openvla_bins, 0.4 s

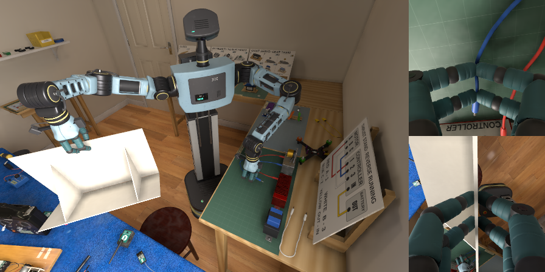R -423 40 663, 3 67 74, -29 -70 65, 0, tips 19 -6 130, 19 6 130, -19 6 130, -19 -6 130. L 240 212 972, 12 80 59, 60 -53 59, 0, tips 19 5 110, 19 -7 110, -19 -7 110, -19 6 110. Base. Camera 800, -8 -78 -62

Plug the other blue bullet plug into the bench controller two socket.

128 128 128 128 128 128 0 128 128 128 128 128 128 128 128 128 128 128 128 129 131 128 126 112 114 0 128 130 130 128 124 131 128 124 131 128 132 131 128 128 128
